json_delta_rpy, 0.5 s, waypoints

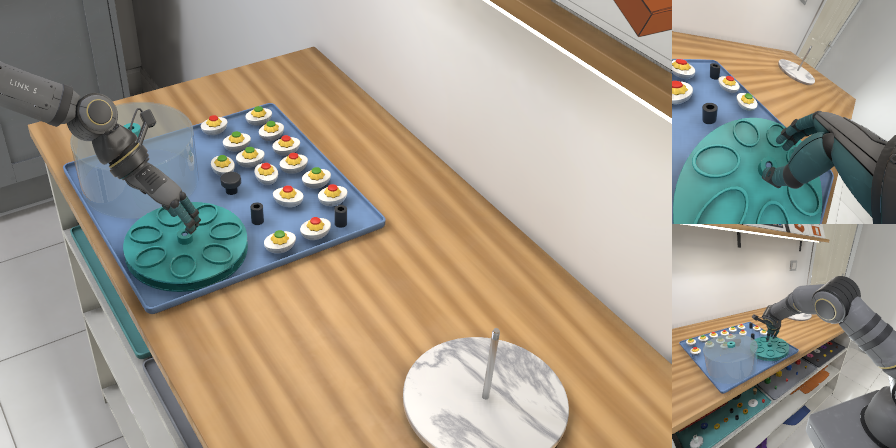R 626 136 76, 24 17 -96, 60 -80 0, 35, tips 13 15 104, 20 63 105, 5 63 105. Base. Camera 710 -1039 1021, 11 76 -64, 99 -14 0

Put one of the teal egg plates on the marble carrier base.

{"arm": {"position": {"x": -0.5, "y": 0.1, "z": -13.1}, "rotation": {"roll": 0.2, "pitch": 0.3, "yaw": 0.1}, "grip": 0.45, "thumb": {"thumb_x": 0.2, "thumb_y": 0.1, "thumb_z": -0.2}, "index": {"index_x": 0.0, "index_y": 0.2, "index_z": 0.0}, "middle": {"middle_x": 0.0, "middle_y": 0.3, "middle_z": 0.1}}}
